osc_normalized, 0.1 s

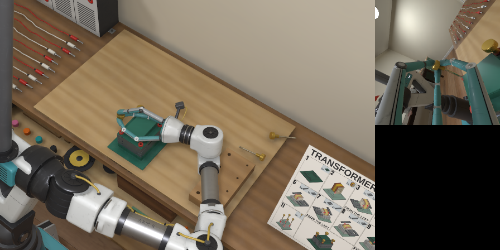R 423 -109 980, -29 96 -8, 0 -8 -100, 12, tips 0 -14 199, 10 5 198, -10 6 199. Base. Camera -334 -824 2343, 51 31 -80, 60 -80 6

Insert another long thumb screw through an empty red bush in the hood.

[-0.006, 0.003, -0.016, 0.000, 0.000, 0.000, 1.00, 0.000, 0.000, 0.000, -0.016, -0.011, -0.006, 0.017, -0.011, -0.012, 0.000, 0.000, 0.000]
